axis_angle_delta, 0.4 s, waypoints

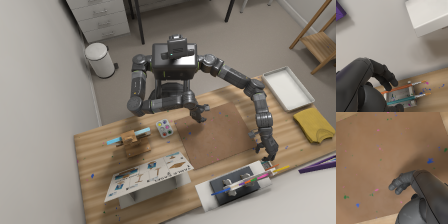R 421 190 118, -48 65 -59, 68 -15 -72, 72, tips 15 3 124, 24 90 126, 6 90 125, -10 41 66, -21 40 59. L 689 465 142, 21 -7 -97, -81 -57 -14, 31, tips 15 -24 125, 23 -70 126, 6 -69 126, -10 -40 66, -21 -39 60. Base. Camera 905 -35 1145, -43 -1 -90, 0 100 -1

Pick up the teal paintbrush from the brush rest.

right position: 0.0 0.0 0.0; rotation: 0.66 -0.41 0.63 0.7; gripper: 7.3; thumb: 0.0 -0.1 0.0; index: 0.0 0.0 0.0; middle: 0.0 0.0 0.0; little: 0.0 0.0 0.0
left position: 3.2 4.0 -6.6; rotation: 0.77 -0.02 -0.64 13.9; gripper: 3.1; thumb: 0.0 -0.1 0.0; index: 0.0 0.0 0.0; middle: 0.0 0.0 0.0; ring: 0.0 0.0 0.1; little: 0.0 0.0 0.0
base: 0.0 0.0 0.0
